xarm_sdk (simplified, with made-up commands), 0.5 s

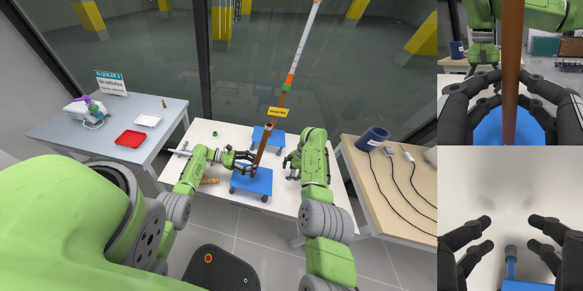R 615 -133 796, 0 0 -100, -93 -36 0, 46, tips 19 -31 147, 18 31 147, -18 31 147, -18 -31 147. L 506 42 905, 17 -99 0, -99 -17 1, 16, tips 18 16 146, 18 -16 146, -18 -16 146, -18 16 146. Base. Camera 105 33 1452, 60 28 -75, 42 -91 0
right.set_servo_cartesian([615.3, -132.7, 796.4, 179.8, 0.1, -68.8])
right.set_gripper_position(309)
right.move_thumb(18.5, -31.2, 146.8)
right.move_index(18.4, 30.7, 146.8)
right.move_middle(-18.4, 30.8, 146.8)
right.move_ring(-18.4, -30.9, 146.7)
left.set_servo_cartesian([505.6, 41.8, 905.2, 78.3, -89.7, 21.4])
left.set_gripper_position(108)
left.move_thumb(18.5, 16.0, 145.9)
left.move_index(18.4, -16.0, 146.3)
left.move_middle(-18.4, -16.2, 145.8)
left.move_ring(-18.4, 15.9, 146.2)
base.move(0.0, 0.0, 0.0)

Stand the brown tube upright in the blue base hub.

right.set_servo_cartesian([615.2, -132.7, 796.4, 179.8, 0.0, -68.8])
right.set_gripper_position(310)
right.move_index(18.4, 30.5, 146.2)
right.move_middle(-18.4, 30.9, 146.1)
right.move_ring(-18.4, -30.9, 146.1)
left.set_servo_cartesian([505.9, 41.5, 897.8, 91.4, -89.6, 8.4])
left.set_gripper_position(7)
left.move_thumb(18.5, -7.8, 133.5)
left.move_index(18.4, 17.4, 126.9)
left.move_middle(-18.4, 17.0, 127.6)
left.move_ring(-18.4, -18.2, 127.0)
